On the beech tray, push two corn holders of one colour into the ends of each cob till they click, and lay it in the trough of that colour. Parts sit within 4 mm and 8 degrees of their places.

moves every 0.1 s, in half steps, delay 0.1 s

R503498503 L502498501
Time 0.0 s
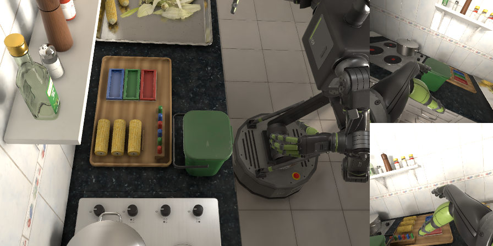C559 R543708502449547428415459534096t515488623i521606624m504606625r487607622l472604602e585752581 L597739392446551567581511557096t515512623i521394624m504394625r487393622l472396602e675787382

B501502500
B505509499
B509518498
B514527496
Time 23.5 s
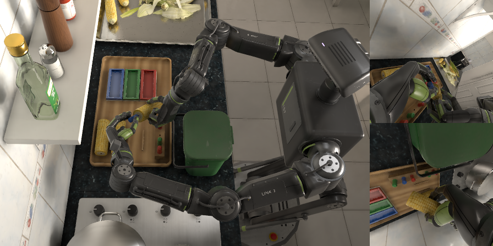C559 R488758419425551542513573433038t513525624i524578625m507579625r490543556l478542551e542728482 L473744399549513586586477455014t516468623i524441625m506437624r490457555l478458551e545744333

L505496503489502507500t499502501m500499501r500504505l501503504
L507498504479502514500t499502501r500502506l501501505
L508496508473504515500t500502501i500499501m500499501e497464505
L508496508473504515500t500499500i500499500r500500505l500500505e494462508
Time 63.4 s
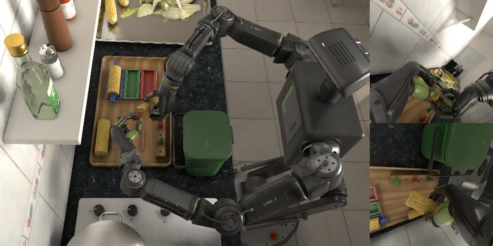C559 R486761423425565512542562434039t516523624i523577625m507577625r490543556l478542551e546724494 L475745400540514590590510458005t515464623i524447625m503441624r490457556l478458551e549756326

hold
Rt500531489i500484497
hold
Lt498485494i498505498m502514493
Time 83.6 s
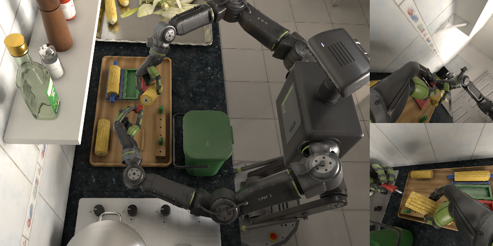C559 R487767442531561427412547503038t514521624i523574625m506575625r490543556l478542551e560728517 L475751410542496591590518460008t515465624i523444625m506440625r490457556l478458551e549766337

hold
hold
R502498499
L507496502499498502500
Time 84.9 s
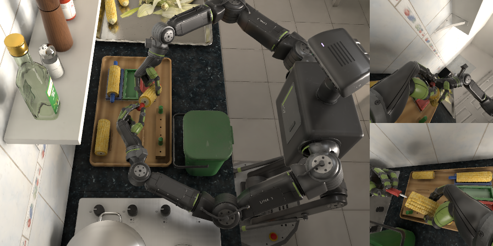C559 R486767441531561427412548503038t514521624i523574625m506575625r490543556l478542551e559727516 L477751412538499592591520463008t515465624i523444625m506440625r490457556l478458551e551769334

Rt505532490m500485496 L505502505
L506502507
L508502508
L508502508t500482494m499512494
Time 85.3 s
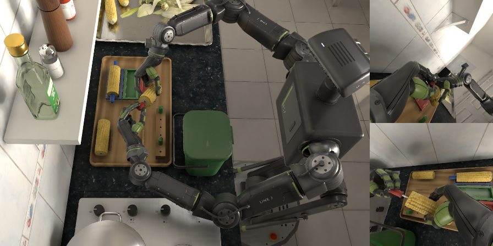C559 R486767441531561427412548503038t514521624i523574625m506575625r490543556l478542551e559727516 L477752413538499592591520463008t515465624i523444625m506440625r490457556l478458551e551769335

L506502509
L506504507t500480493i499507497m499513494
L505502505500502500500t500477491i499508496m499514493
Lt500475490i498509496m499515492
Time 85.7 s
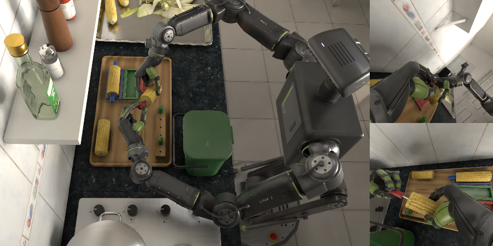C559 R486767441531561427412548503038t513521624i523574625m506575625r490543556l478542551e559727516 L478753415538499592591520463007t515465624i523444625m506441625r490457556l478458551e552770336

L505500503
L505500503500500500500m500515493
L503496497
L500490485
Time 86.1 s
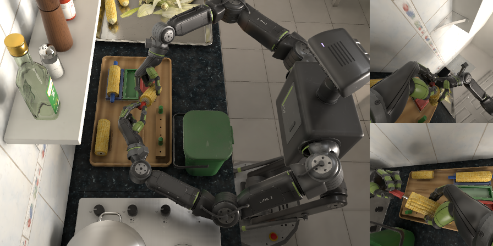C559 R486767441531561427412548503038t513521624i523573625m506575625r490543556l478542551e559727516 L478752415539499592590520463007t516465624i523444624m506441624r490457556l478458551e551770336

L499488482
L499488490t499482494i499505498m499512494
L502492499
L503498505
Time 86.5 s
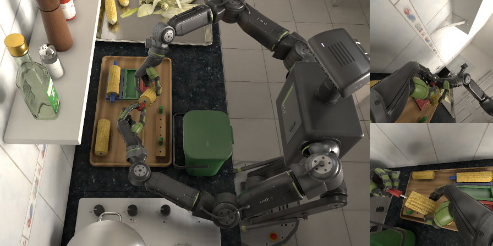C559 R486766440531561427412548503038t514521624i523574625m506575625r490543556l478542551e559727516 L477751413539499592590520462007t515465625i523444624m506441625r490457556l478458551e551769335

L506502507
L506504507
L506502507
L506502507
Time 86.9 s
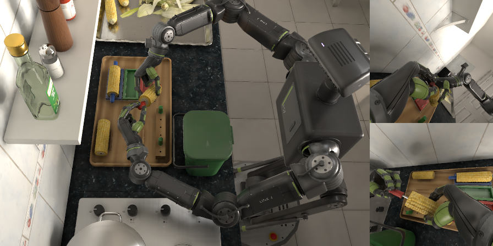C559 R486767441531561427412548503038t514521624i523574625m506575625r490543556l478542551e559727516 L478752414539499592590520462007t515465625i523444624m506441625r490457556l478458551e551770336

L506502507
hold
Lt498481493i499506498
Lt498478492i499507498m499513494
Rt507532490i498481495 Lt499476490i499508497m499514493
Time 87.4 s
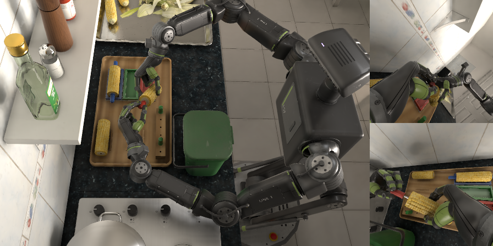C559 R486767441531561427412548503038t514521624i523574625m506575625r490543556l478542551e559727516 L478752415539499592590520462007t515465625i523444624m506441625r490457556l478458551e551770336

L504498501498500501500t499475490i499509497
L505496503496502501500m500515493
L505498505494502502500
L506502509
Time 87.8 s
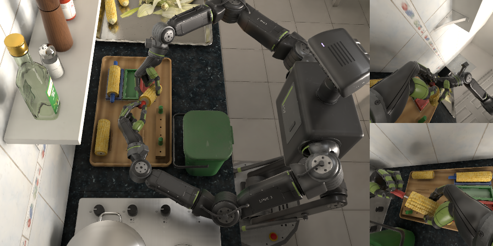C559 R486767441531561427412548503038t514520624i523574625m506575625r490543556l478542551e559727516 L478752415539500592590520462006t515464624i524445625m505441625r490457556l478458551e551770336

hold
L508502506
hold
hold
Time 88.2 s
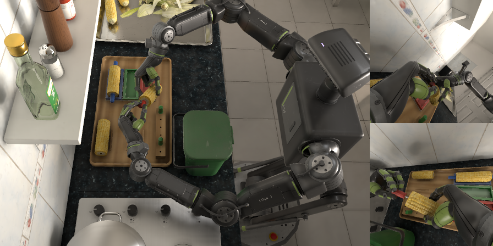C559 R486767441531561427412548503038t514520624i523574625m506575625r490543556l478542551e559727516 L478753416539502592590520461006t515464624i524445625m505441625r490457556l478458551e551769337

hold
Lt499487496i499504499m500508497
Lt499500500i500501500m500501500
Lt500502500i500498500m500498500
Lt500504500i500496500m500496500
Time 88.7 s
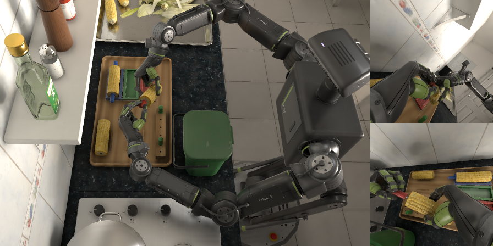C559 R486767441531561427412548503038t515520624i523574625m506574625r490543556l478542551e559727516 L478753417539502592590520461008t515465625i524445625m505440625r490457556l478458551e551769337

Lt500505499i500492500m500494500r500501502l500501501
Rt503532490 Li500493500m501494500r501504503l501503503
Lm501496500r500501505l501502505
Lt499500500m501501500r500501503
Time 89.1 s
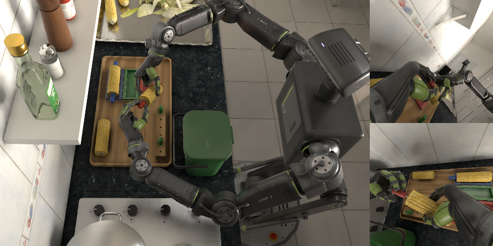C559 R486766441531561427412547503038t517520624i523574625m506574625r490543556l478542551e559727516 L478753417539502592590519461019t515470624i524438625m505435625r490458557l478460552e551770337

L502496499495498503500i499499500r500499505l500500503
L504496499482496509500r500501505l500499503
L504494501470496512500r500501505
L507494502467496515500r500500502l500500502
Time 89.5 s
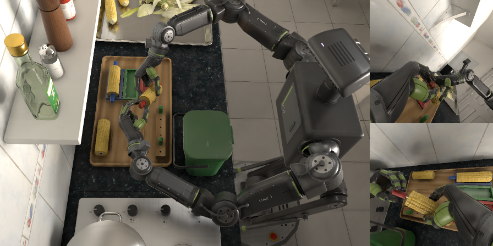C559 R486767441531561427412548503038t516520624i523574625m506574625r490543556l478542551e559727516 L478753417538508592590520461020t515471624i524436625m506435625r490459563l478461557e551768335

L507494502467496515500t501498499r500500501l501501502
L505496505469496514500t501491498i500503499m500503499r500500499l501501500
L505494503476496510500t501497499i500500501m500501500r500500501l500500501
Rt502532490i499481495 L504496501487498505500t501491498i500503499m500504499r500500498l500500499
